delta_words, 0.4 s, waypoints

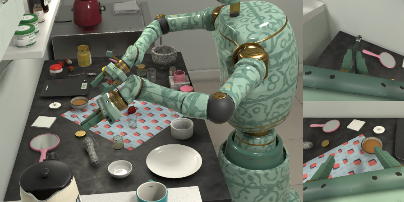R -255 915 1728, -74 53 -41, -49 -1 87, 101. L -244 806 1269, -83 50 -26, -30 0 95, 11. Base. Camera 1016, -2 49 87, 100 3 0

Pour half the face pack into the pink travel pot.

R left 53 down 1 away 20 cw 11 tipleft 1 open 9 L close 4 B500500500
